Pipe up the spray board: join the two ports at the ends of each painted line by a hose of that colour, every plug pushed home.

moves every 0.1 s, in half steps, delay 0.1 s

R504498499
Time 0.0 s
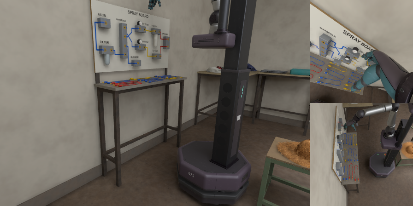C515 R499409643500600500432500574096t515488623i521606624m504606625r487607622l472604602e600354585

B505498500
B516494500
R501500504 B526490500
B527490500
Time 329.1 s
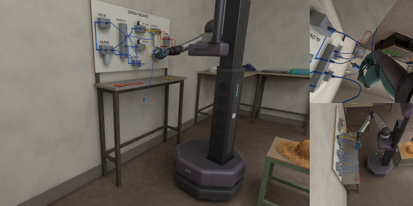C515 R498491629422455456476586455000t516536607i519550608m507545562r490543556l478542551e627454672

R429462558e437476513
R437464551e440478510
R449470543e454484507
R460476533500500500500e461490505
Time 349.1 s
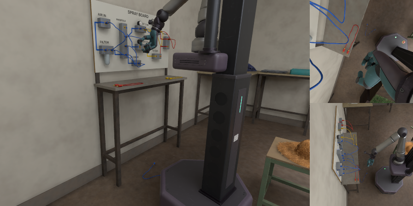C515 R480491550422547459532587538010t517529606i518565607m506544574r491540566l479540560e577388531

R502558499e500558500
R502558499e500558500
R502556499e499558498
R502556499e499558498
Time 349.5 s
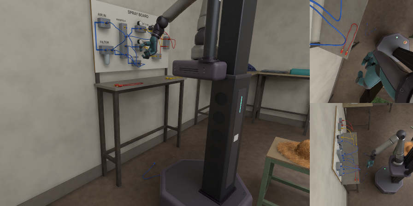C515 R480500550422547459532587538010t517529606i518565607m506544574r491540566l479540560e577397531

R502558499e500558500
R502556499e500558500
R502556499e500558500
R502556499e500558500
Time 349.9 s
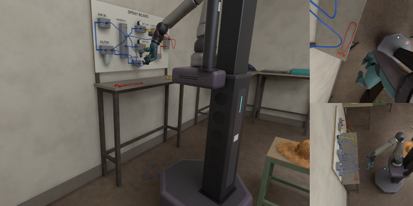C515 R480509550422547459532587538010t517529606i518565607m506544574r491540566l479540560e577407531

R502556499e500558500
R502556499e500558500
R502554499e499556498
R502554499e499556498
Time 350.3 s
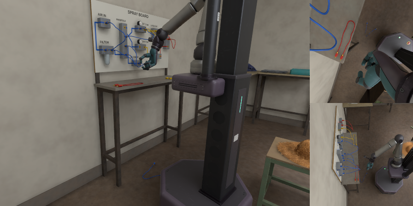C515 R480518550422547459532587538010t517529606i518565607m506544574r491540566l479540560e577416531

R502554499e499556498
R502554499e499556498
R502554499e499556498
R501556497e499558503
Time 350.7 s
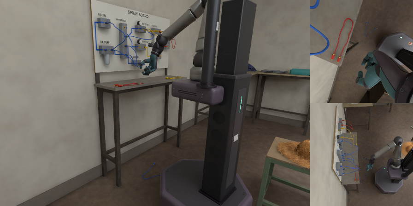C515 R480527550422547459532587538010t517529606i518565607m506544574r491540566l479540560e577424531

R502556499e499556503
R502556499e499556503
R502554499e500556500
R502556499e500556500
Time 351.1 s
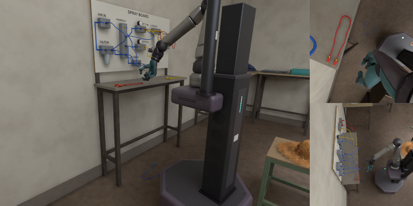C515 R480536550422547459532587538010t517529606i518565607m506544574r491540566l479540560e577433531

R502554499e499556498
R502554499e500556500
R502552499e499556498
R502552499e499556498
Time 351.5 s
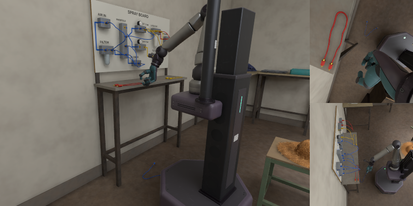C515 R480543550422547459532587538010t517529606i518565607m506544574r491540566l479540560e577442531

R502556499e500556500
R500554500e500556500
R500556500e500556500
R500556500e498558501
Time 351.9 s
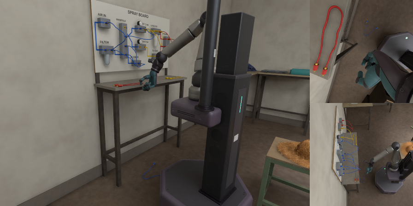C515 R480553550422547459532587538010t517529606i518565607m506544574r491540566l479540560e577450531

R502558499e500558500
R502558499e500558500
R502556499e501558497
R501552497e501558496
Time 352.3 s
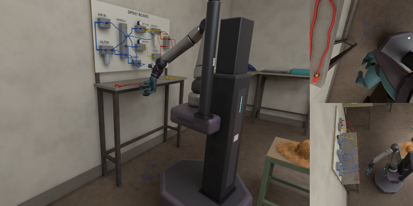C515 R480562550422547459532587538010t517529606i518565607m506544574r491540566l479540560e577459531

R501548497e501556491
R502540499e503550490
R502532499e502540493
R500522500e501528497
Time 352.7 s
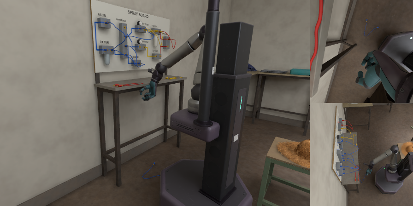C515 R480570550422547459532587538010t517529606i518565607m506544574r491540566l479540560e577468530

R500514500e500516500
Re500508500
R502504499
hold
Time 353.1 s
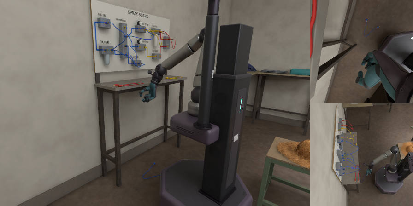C515 R480572550422547459532587538010t517529606i518565607m506544574r491540566l479540560e578472529

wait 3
R502504499
R502514499e501514502
R502526499e500528500
R500538500e499542498
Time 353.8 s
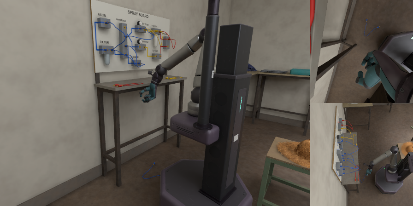C515 R480573550422547459532587538010t517529606i518565607m506544574r491540566l479540560e578472529

R500548500e500550500
R500560500e498556505
R502568499e497560510
R502568499e497560510
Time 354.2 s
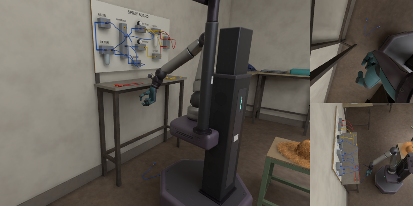C515 R480580550422547459532587538010t517529606i518565607m506544574r491540566l479540560e577479529

R502560499e499558504
R502556499e501556502
R502556499e498556501
R502554499e500556500
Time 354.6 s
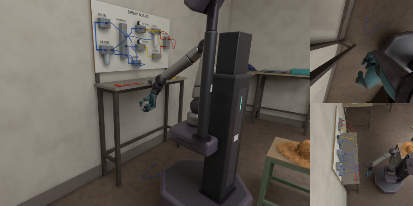C515 R480590550422547459532587538010t517529606i518565607m506544574r491540566l479540560e577488531

R500554500e499556498
R500554500e499558498
R500558500e500558500
R502558499e500558500
